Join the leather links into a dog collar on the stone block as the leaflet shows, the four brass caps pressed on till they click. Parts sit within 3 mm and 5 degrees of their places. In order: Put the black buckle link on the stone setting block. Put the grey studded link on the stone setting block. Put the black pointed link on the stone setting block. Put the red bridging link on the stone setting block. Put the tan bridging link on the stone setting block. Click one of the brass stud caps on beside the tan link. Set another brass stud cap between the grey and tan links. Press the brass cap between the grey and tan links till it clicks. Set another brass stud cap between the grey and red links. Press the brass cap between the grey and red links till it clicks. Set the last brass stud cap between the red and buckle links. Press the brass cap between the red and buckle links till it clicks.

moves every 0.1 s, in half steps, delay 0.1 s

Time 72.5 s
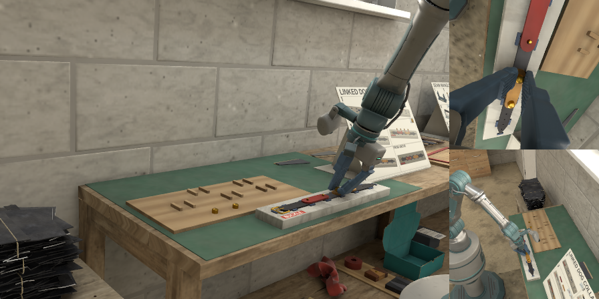C512 R574581520476593527439464571013e599452437

R499498498
R499500498500500500504
R500500498
hold
hold
hold
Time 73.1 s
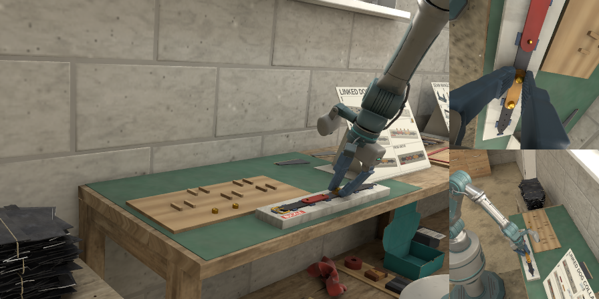C512 R574581520476593527439464571017e599452437

R499492498492500492500
R499486498481500485500
R501484496476500480500
R504484493475500477500
R509486488477500478500
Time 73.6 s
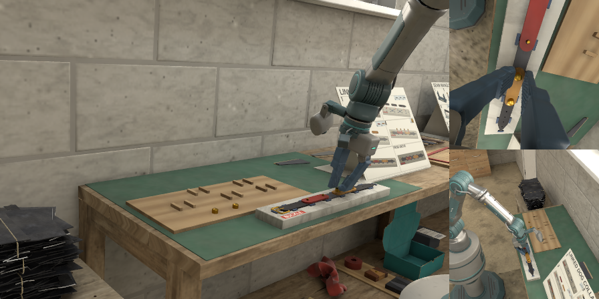C512 R574579519487598513436482574017e596453439

R512492484480500481500
R512496486486500488500
R507500489493500494500
R504502493
R501504496
